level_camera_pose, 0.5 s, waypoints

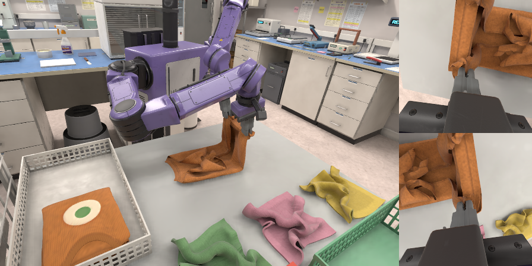R 179 375 666, 16 96 23, 89 -24 40, 4. L 124 374 784, 27 96 -3, -89 24 -40, 3. Base. Camera 1319, 3 51 86, 100 -5 0
R545594416516596523589476540004 L531594446527596497411524460003 B500500500

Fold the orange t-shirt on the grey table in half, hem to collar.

R529593410522594525587469539005 L515592439534594499413531461006
